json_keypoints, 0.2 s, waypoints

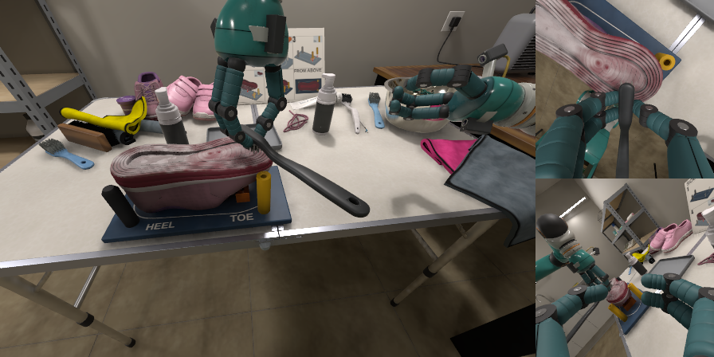R 501 -247 183, 38 93 4, 72 -27 -64, 37, tips 0 -28 130, 12 26 131, -12 26 131. L 451 -11 149, -13 10 -99, 53 -83 -16, 10, tips 0 15 145, 12 -12 146, -12 -12 145. Base. Head -6 41. Camera 189 -9 294, 75 -8 -66, -10 -99 0
{"right": {"points": [456.2, -358.0, 178.2, 481.0, -239.4, 201.0, 521.8, -254.5, 164.8], "thumb": [0.0, -27.7, 129.7], "index": [11.5, 25.9, 130.5], "middle": [-11.5, 26.2, 130.7]}, "left": {"points": [466.7, -23.5, 267.0, 459.2, -23.4, 146.3, 443.3, 1.6, 151.0], "thumb": [0.0, 15.2, 145.2], "index": [11.5, -12.0, 145.6], "middle": [-11.5, -11.8, 145.4]}, "base": [0.0, 0.0, 0.000], "head": [-0.104, 0.721]}

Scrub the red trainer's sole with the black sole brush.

{"right": {"points": [456.2, -357.9, 178.2, 480.9, -239.2, 201.0, 521.9, -254.4, 164.6], "thumb": [0.0, -27.9, 129.4], "index": [11.5, 26.0, 130.4], "middle": [-11.5, 26.3, 130.6]}, "left": {"points": [462.7, -1.6, 267.4, 454.0, -1.8, 147.3, 439.8, 12.0, 149.9], "thumb": [0.0, -6.7, 135.1], "index": [11.5, 3.8, 138.9], "middle": [-11.5, 6.2, 137.0]}}
